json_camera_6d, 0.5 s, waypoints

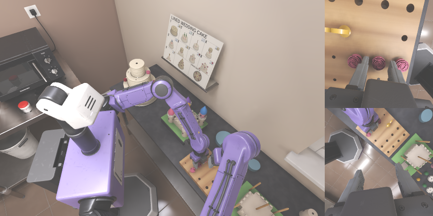R 218 208 661, 3 50 87, 100 0 -3, 67. L 212 322 1029, 12 73 68, -83 44 -33, 42. Base. Camera 1073, -2 -61 -79
{"right": {"position": [0.218, 0.208, 0.661], "rotation": [0.011, -0.867, 0.498, 1.000, -0.003, -0.027], "gripper": 0.067}, "left": {"position": [0.212, 0.322, 1.029], "rotation": [0.538, 0.527, -0.658, -0.835, 0.442, -0.328], "gripper": 0.042}, "base": [0.000, 0.000, 0.000]}

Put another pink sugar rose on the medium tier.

{"right": {"position": [0.218, 0.208, 0.661], "rotation": [0.011, -0.867, 0.498, 1.000, -0.003, -0.027], "gripper": 0.067}, "left": {"position": [0.212, 0.330, 1.038], "rotation": [0.538, 0.530, -0.656, -0.835, 0.442, -0.327], "gripper": 0.036}, "base": [0.000, 0.000, 0.000]}
